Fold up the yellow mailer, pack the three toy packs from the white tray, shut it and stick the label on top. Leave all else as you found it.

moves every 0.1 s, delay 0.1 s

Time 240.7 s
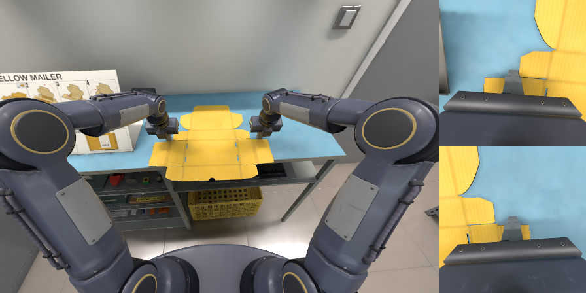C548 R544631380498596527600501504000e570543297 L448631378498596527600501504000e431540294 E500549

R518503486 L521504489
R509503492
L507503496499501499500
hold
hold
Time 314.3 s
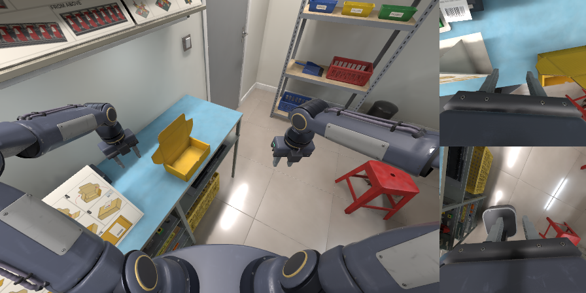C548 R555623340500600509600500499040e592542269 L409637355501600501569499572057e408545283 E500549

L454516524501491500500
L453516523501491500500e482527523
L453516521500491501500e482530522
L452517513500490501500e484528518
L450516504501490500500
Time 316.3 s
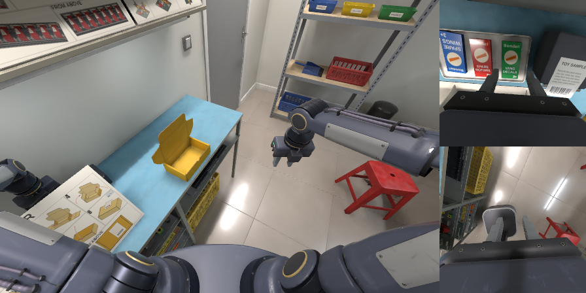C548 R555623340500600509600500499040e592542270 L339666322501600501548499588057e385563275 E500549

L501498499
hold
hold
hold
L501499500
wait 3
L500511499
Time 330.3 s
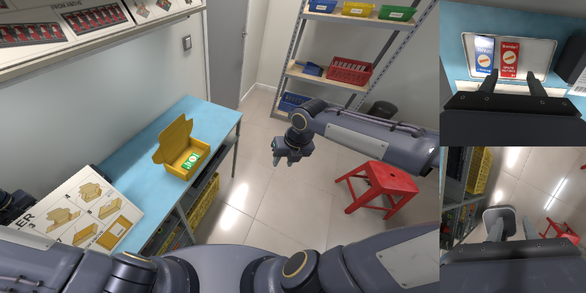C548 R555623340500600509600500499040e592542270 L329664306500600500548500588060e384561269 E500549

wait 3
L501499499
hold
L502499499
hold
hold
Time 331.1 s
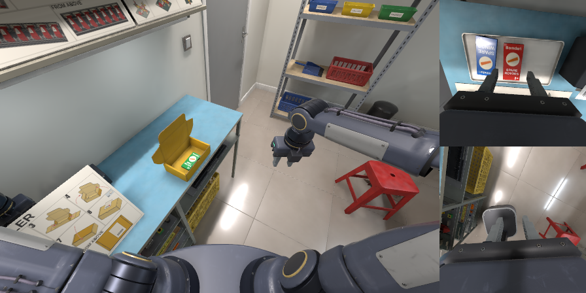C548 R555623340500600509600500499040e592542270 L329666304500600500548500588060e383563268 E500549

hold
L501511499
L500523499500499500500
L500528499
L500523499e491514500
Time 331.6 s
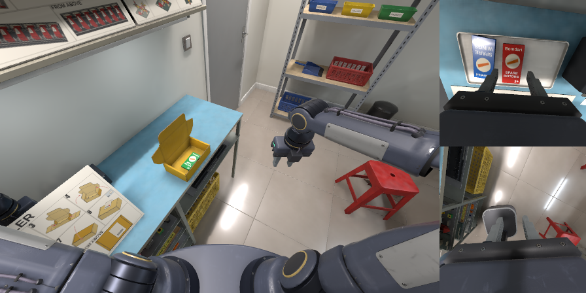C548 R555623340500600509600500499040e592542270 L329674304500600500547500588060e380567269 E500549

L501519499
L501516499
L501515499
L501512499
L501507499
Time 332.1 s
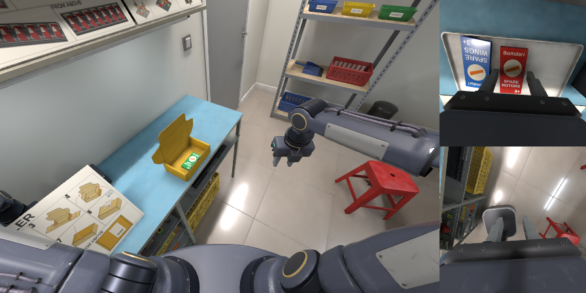C548 R555623340500600509600500499040e592542270 L329682304500600500547500588060e377572270 E500549

hold
hold
L501499499501500500496
hold
hold
L501498499500500500496
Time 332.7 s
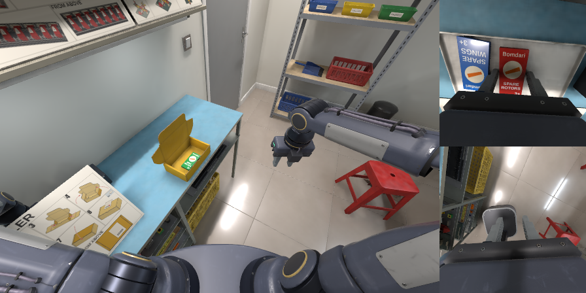C548 R555623340500600509600500499040e592542270 L329684304500600501547499588056e377573270 E500549

hold
L500499499500500501496
hold
L501499499500500500500
hold
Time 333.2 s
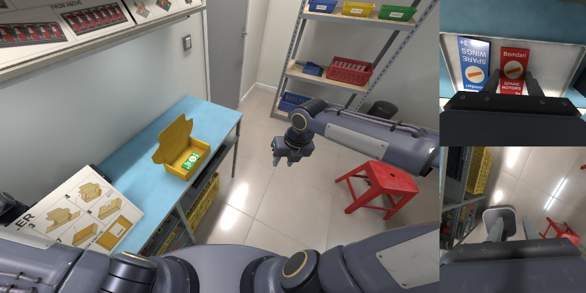C548 R555623340500600509600500499040e592542270 L329683304500600500547500588051e377573270 E500549

L501499499500500500496
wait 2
L501481498
L501462499
L502448502
L506448507
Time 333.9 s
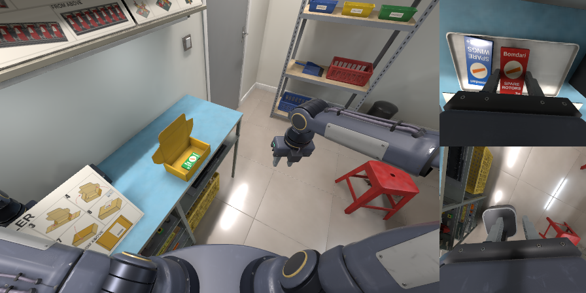C548 R555623340500600509600500499040e592542270 L329676304500600500547500588051e379568269 E500549

L513455520
L520469533
L526483544
L528493547
L530498549e503504520
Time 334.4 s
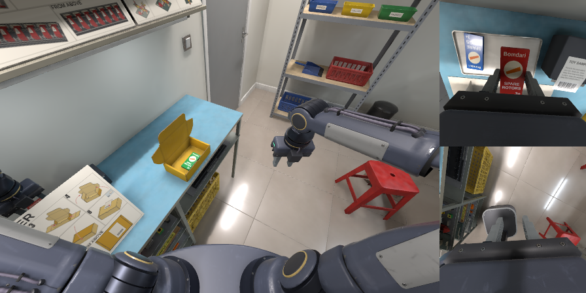C548 R555623340500600509600500499040e592542270 L337657319500600500547500588051e388559274 E500549

L529499549
L529499549
L528498548
L529498548
L528498548
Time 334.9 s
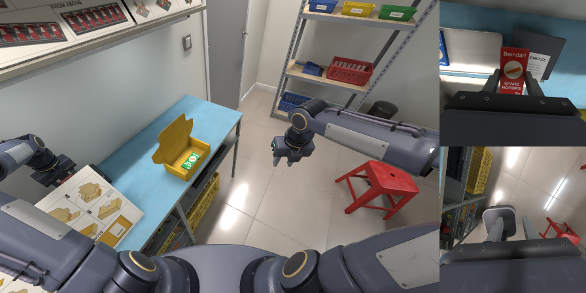C548 R555623340500600509600500499040e592542269 L351657342500600500547500588051e389562284 E500549

L529498548
L531499547
L535499540
L541499531501503500500
L545498514501509500500e510494507
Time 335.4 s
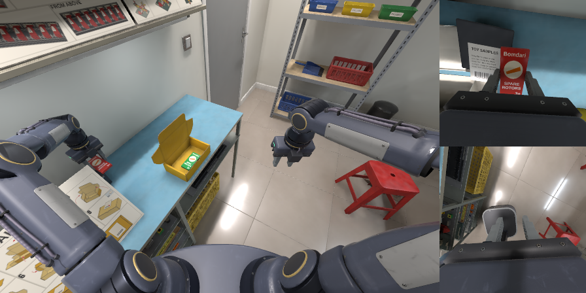C548 R555623340500600509600500499040e592542269 L366657366500600500547500588051e394567299 E500549

L546498497500515501500e508486495
L547498483500518501500e509479487
L549499474500519500500
L549500469500519500500
L548499468499518500500
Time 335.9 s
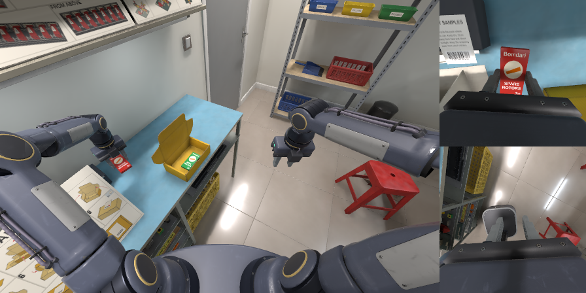C548 R555623340500600509600500499040e592542269 L390657364499600501568500574051e399559296 E500549

L548499468499518501500
L548499469499518501500
L549500469500518500500
L549500471500517500500
L550500471500518500500
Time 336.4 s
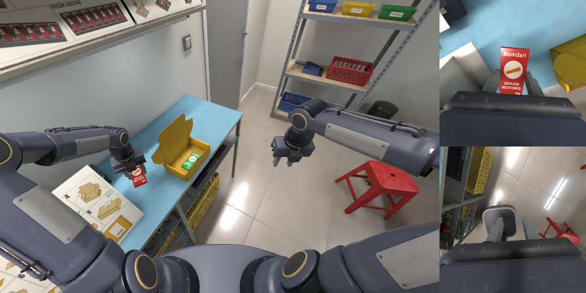C548 R555623340500600509600500499040e592542269 L417657347498600501589502545051e407547287 E500549

L550500473499518501500e509493497
L549500480499519500500
L545501490499519500500
L539501507500519500500
L534501522500519501500
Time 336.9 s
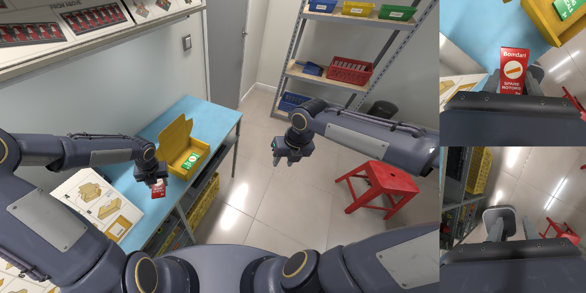C548 R555623340500600509600500499040e592542270 L439657338497600501599503517051e411545288 E500549

L526500538500519501500
L520500548500519500500
L517500552500518500500
L516500554500518501500
L516500554501518501500e511530537
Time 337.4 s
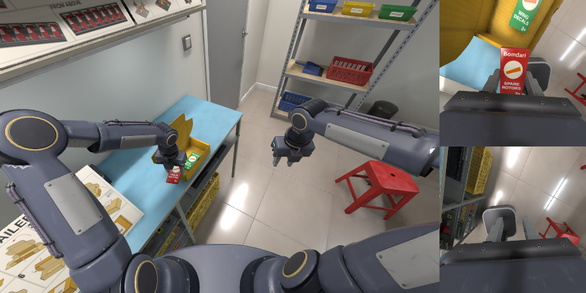C548 R555623340500600509600500499040e592542269 L452658357496600501598504483051e415555305 E500549

L516501553501518501500e512532535
L516503551501518501500
L515506547500516500500
L509515530501510500500
L503522514
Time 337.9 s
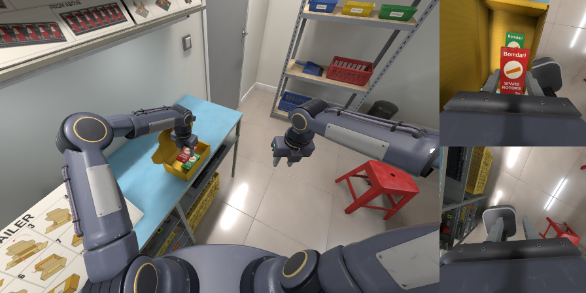C548 R555623340500600509600500499040e592541269 L461659384495600502588505453051e423570323 E500549

L500517502
hold
hold
hold
hold
hold
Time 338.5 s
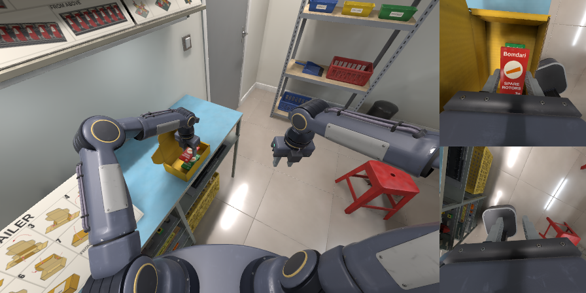C548 R555623340500600509600500499040e592541269 L462666388496600503587506450051e425575326 E500549

L499499499
hold
L499499499
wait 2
L500512499
L500525499499500500500
L499530499
L499525499
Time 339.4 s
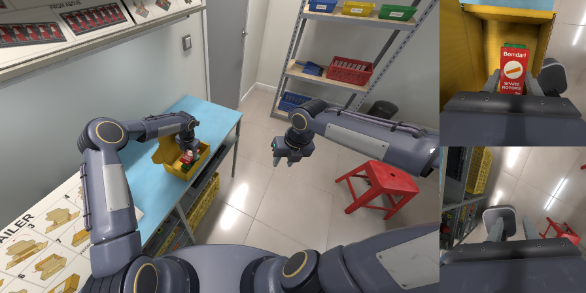C548 R555623340500600509600500499040e592542269 L462672388495600502587505450051e425578328 E500549

L500519499501500500500
L500515498501500500513
L499508499
L499502499500500500500
hold
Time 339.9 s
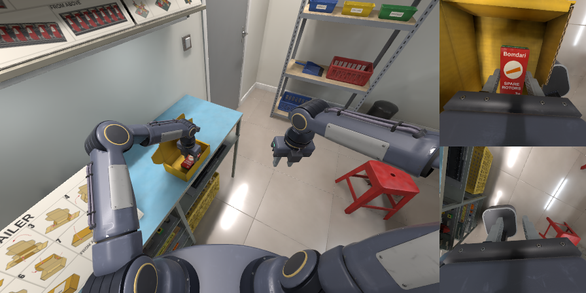C548 R555623340500600509600500499040e592541269 L461680388496600503587505450051e426582330 E500549

hold
hold
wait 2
L500483499e497495497
L500467498
L497455492500498500500
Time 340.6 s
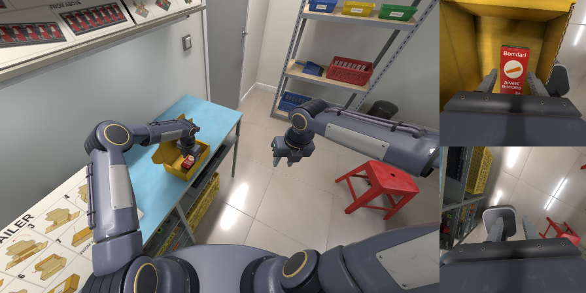C548 R555623340500600509600500499040e592541269 L461678388495600503587505450064e425582329 E500549

L495455482500496500500
L490466467500491500500
L486482453500486499500
L483492446500483499500e480470468
L483494444500482499500
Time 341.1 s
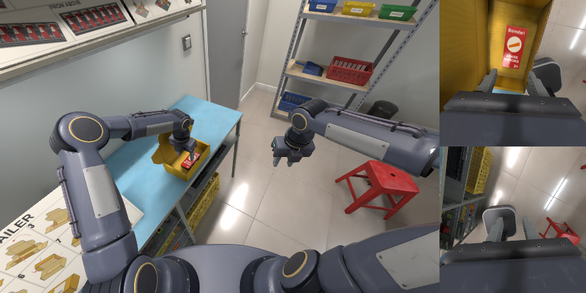C548 R555623340500600509600500499040e592541269 L457660373496600503593505464064e418562314 E500549

L483495444499483499500
L483496445499483499500
L482496447500483499500
L478496449500482500496
L471496462500482500500
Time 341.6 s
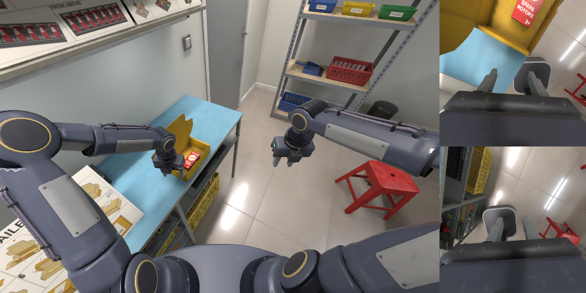C548 R555623340500600509600500499040e592542269 L448659345496600502600504494064e413548295 E500549

L464496477499481499500
L456497497499481499500
L452498513500482499500e487504492
L449498523500483500500e485509500
L450498526500484500500
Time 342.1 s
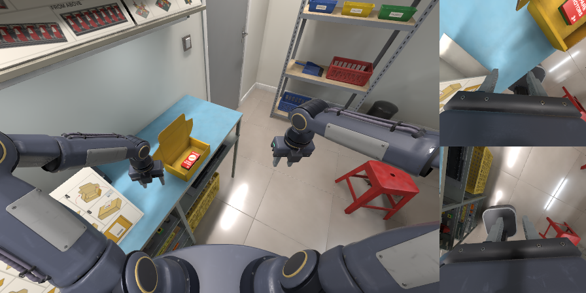C548 R555623340500600509600500499040e592542270 L429657340497600500597502524060e409546286 E500549

L451499527500484500500
L452499528501483500500
L452499528501483500500
L453499529501484499500
L452499530500484500500
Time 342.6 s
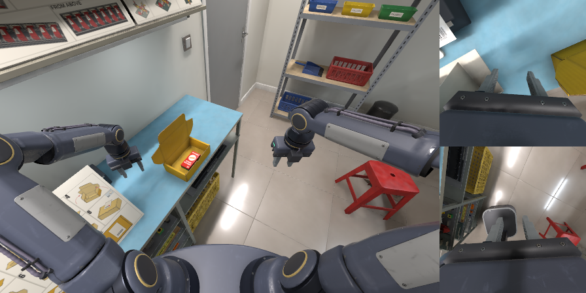C548 R555623340500600509600500499040e592542269 L404657355498600500586501552060e403553291 E500549

L453499530500484500500
L451499529501482500500
L450499524501482500500
L452499512501484500500e487525511
L453499499501487500500e485519502
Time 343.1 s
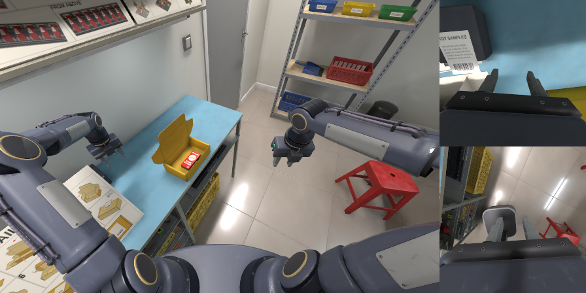C548 R555623340500600509600500499040e592542269 L379657370500600499566501575060e397565301 E500549

L455499480501492500500e485508489
L462498465e487496479
L466498454e488489471
L471498451
L473500450
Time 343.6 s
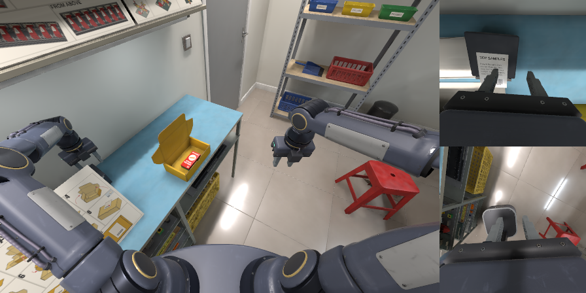C548 R555623340500600509600500499040e592542269 L358656359500600500556500583060e390567294 E500549

L472499449
L473499451
L472499449
L473499449
L473499450
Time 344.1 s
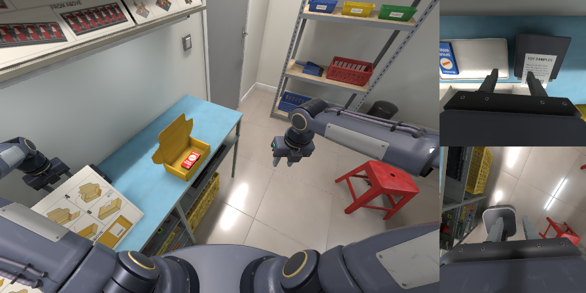C548 R555623340500600509600500499040e592542269 L343657334500600500556499583060e387562279 E500549

L473499450
L472499449e494500477
L473499450e493502478
L473501450e493504479
L474506452e491508482
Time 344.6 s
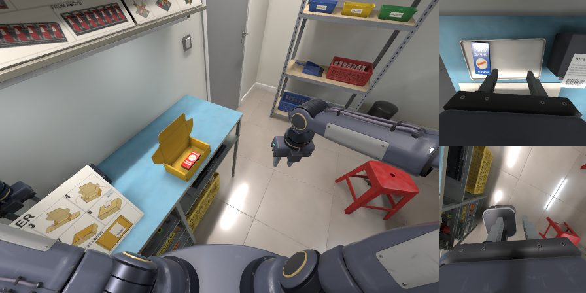C548 R555623340500600509600500499040e592542270 L329657308500600500557499582060e384561268 E500549

L476513456
L482519467
L489522479
L496514491
hold
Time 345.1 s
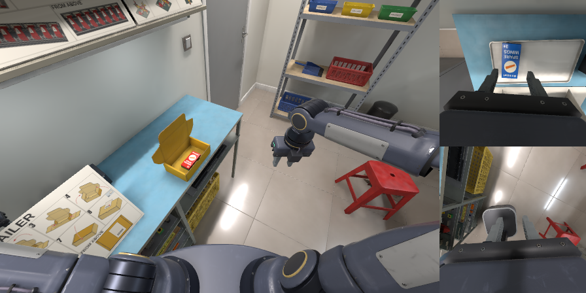C548 R555623340500600509600500499040e592542270 L318664290501600501557499582060e379566261 E500549

hold
L502499499
L501501499
L501511499
L501522499
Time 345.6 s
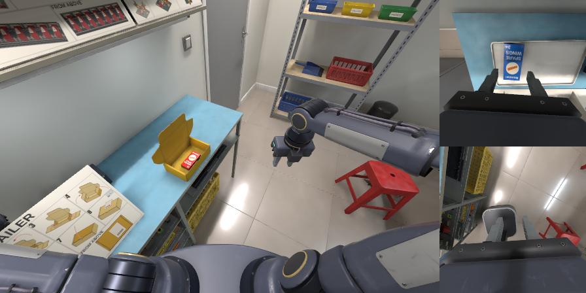C548 R555623340500600509600500499040e592542270 L317666289500600500556500583060e379567261 E500549

L502527500
L501524500
L501519500
L501517499
L501514499
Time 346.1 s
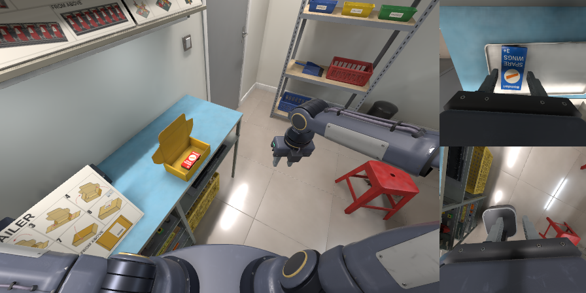C548 R555623340500600509600500499040e592542270 L318679289500600500557499583060e375573262 E500549

L501513499
L501507499
hold
L501499499
L501499499500499500496
hold
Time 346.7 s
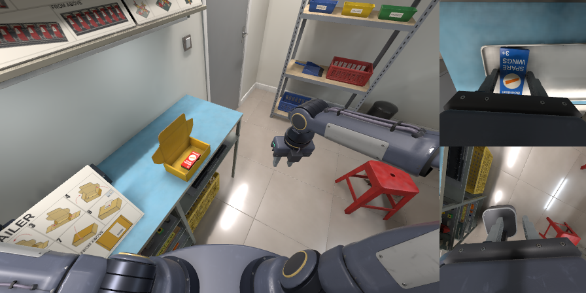C548 R555623340500600509600500499040e592542270 L318683289500600500556500583060e374576263 E500549

hold
hold
L501499499500500501496
hold
L501499499500500500496
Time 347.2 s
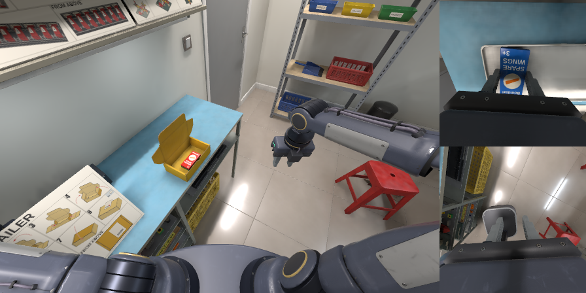C548 R555623340500600509600500499040e592542270 L318683289500600500556500583052e374576263 E500549

hold
L501499499500500500496
hold
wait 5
L502480499
L502461500
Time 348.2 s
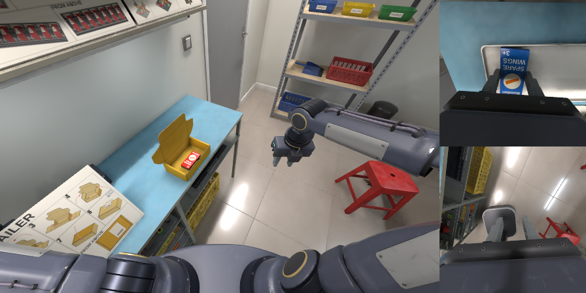C548 R555623340500600509600500499040e592542270 L318683289500600500556500583051e374576263 E500549

L503446502
L506447507e516474497
L513457521e515478502
L521471535
L527485546
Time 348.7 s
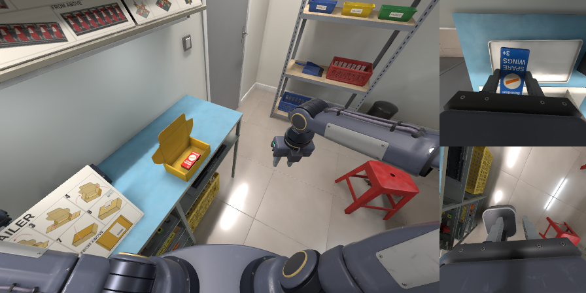C548 R555623340500600509600500499040e592542270 L320661293500600500556500583051e381564262 E500549

L529494549
L529498548
L530499549
L530499549
L530499549
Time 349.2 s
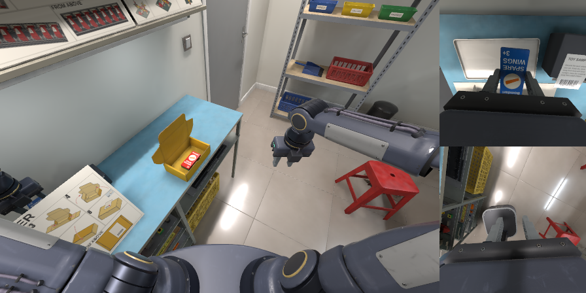C548 R555623340500600509600500499040e592542270 L334657318500600500556500583051e386560272 E500549

L530498550
L529498549
L529498550e503511525
L529499549
L530499550
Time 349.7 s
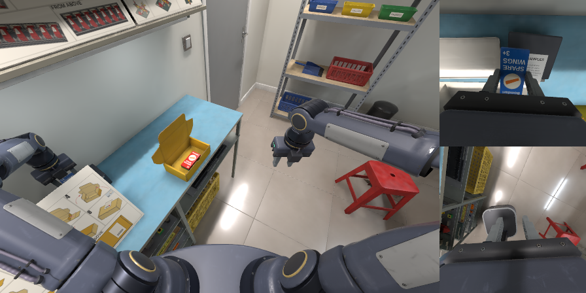C548 R555623340500600509600500499040e592542269 L349657344500600500556500583051e388563285 E500549

L530498549
L533498547501501500500
L537499540
L544499526501506500500
L549499510500512500500
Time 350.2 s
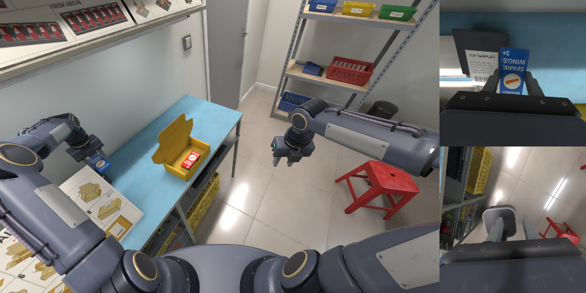C548 R555623340500600509600500499040e592542269 L366657368500600500556500583051e393569300 E500549

L551498490500516501500
L551498477500517501500e510474483
L550499470500517500500e508475480
L549500469500517500500e509478482
L550500468499517500500
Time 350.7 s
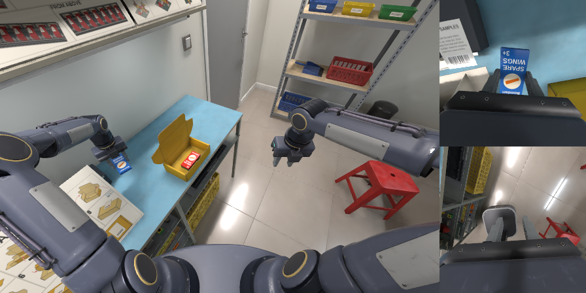C548 R555623340500600509600500499040e592542269 L391657364499600501576501565051e399559296 E500549

L549499468499517500500
L549499468499517500500
L549499469500517501500
L550500470500517501500
L550500472500517500500
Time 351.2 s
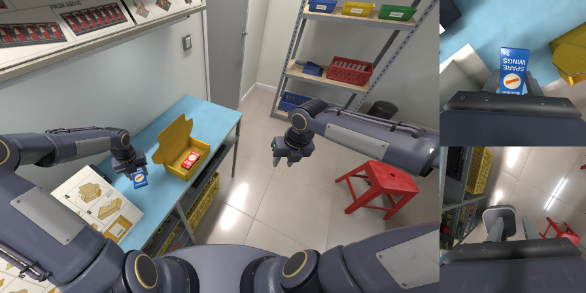C548 R555623340500600509600500499040e592542269 L416657348497600501592502539051e406549288 E500549

L552500476499518500500
L551501482499518500500e509499508
L545501499500519501500e506506519
L540501516500520500500e506512529
L531500536500519500500e507518536
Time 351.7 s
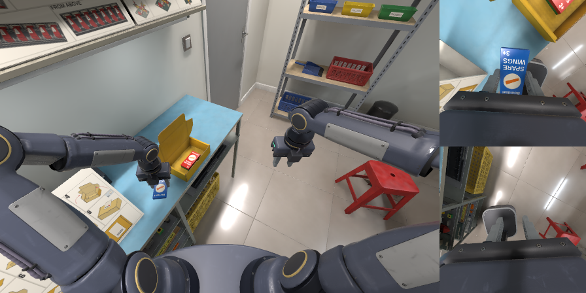C548 R555623340500600509600500499040e592542270 L443658340496600501600504504051e412548293 E500549

L523500548500518500500
L518500554500517501500
L517500554500517501500
L517500555501517501500
L517501555501517501500
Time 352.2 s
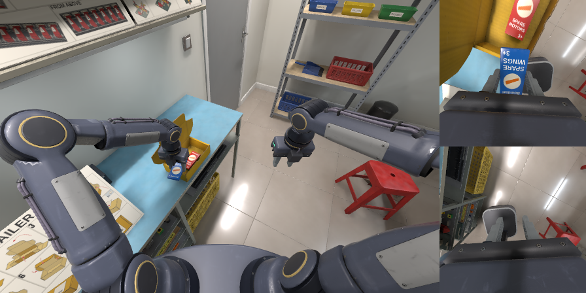C548 R555623340500600509600500499040e592542269 L454658362496600501597504476051e416557309 E500549

L516503553501517501500
L515506549500516500500e518535532
L509515532501510500500e512530524
L503523514501504500500
L500517502
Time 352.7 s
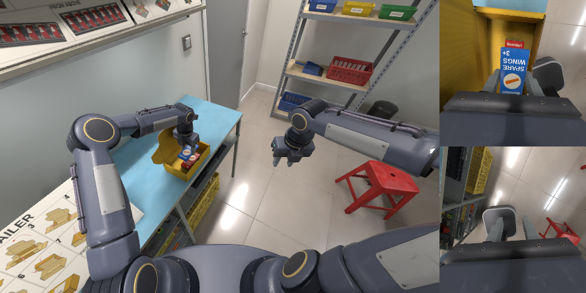C548 R555623340500600509600500499040e591541269 L462661387496600502587505451051e424573325 E500549

hold
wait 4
L499499499
hold
hold
hold
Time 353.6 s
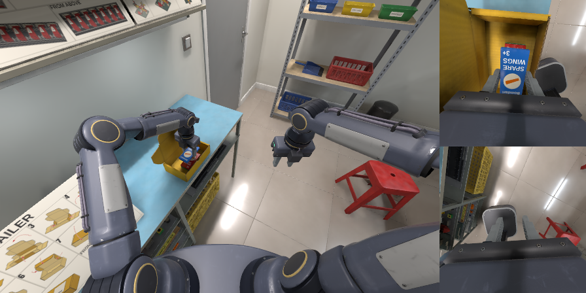C548 R555623340500600509600500499040e592542269 L462666388496600503587505450051e424575326 E500549

L499510499
L499520499
L500523499
L500519499
L500515499
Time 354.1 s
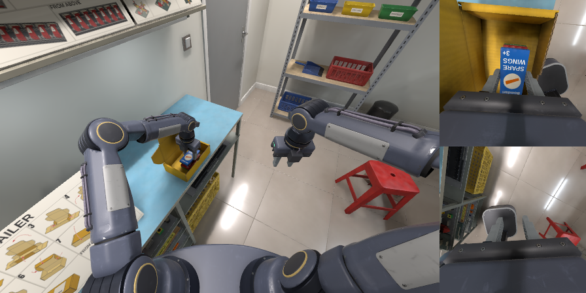C548 R555623340500600509600500499040e592542269 L462673388496600503587505450051e425578328 E500549

L499512499500500500513
hold
L499502499
hold
hold
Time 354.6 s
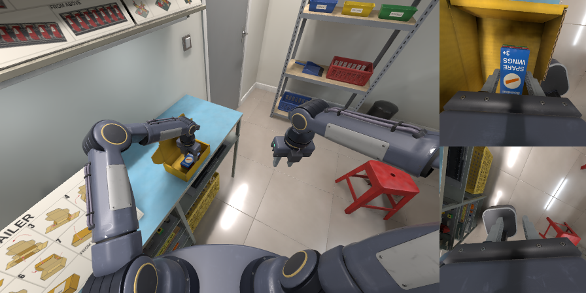C548 R555623340500600509600500499040e592541269 L461677388496600503587505450060e425581329 E500549

L500499499
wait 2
R499496498501496500500 L501484498
R497492498502492501500 L502468497
R496487497503488502500 L502454495e497478488
R496485496503485502500 L501449491e494476485
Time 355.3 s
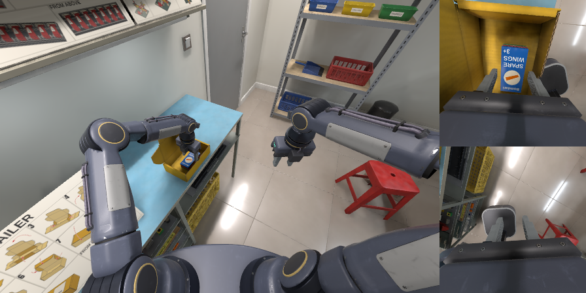C548 R554621339499599510600501504040e591541267 L462672387496600503587505450064e425578327 E500549

R495483496504483502500 L498449483501503498500
R495483497504482502500 L496453475503507496496
R495483497504482502500 L494456469504508495500
R495483496503483502500 L493458466503508495500
R496483496504483502500 L493459465503508495500
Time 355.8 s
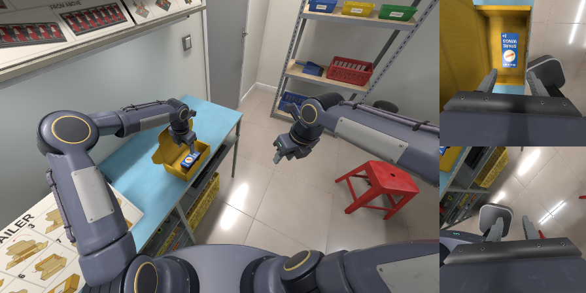C548 R552613339491598515594503534040e584536259 L461647378500600507583504444064e418562314 E500549

R496484496504483502500 L493459465503509495496
R495484497504482502500 L493459465503509495500
R495483497504482502500 L492458465503508494496
R496483496504482502500 L493458465503508494500e492479448
R496483496504483502500 L493458464504509495496
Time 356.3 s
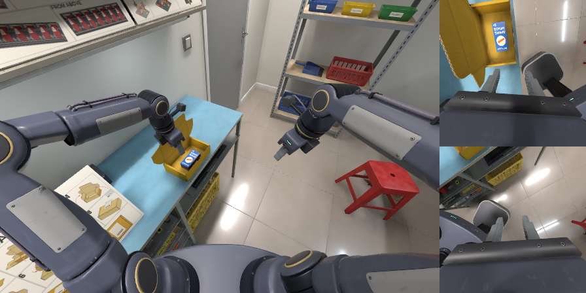C548 R549605338482597518579503561040e573532252 L457626361511599512574500432052e410547290 E500549

R496485497503484502500 L493458464504509495500
R496487497502486502500 L493458465503508495496
R498491498502490502500 L493461467502508495500
R499494498502494501500 L494465471502507495495
R499497498501497500500 L496474478502505496500
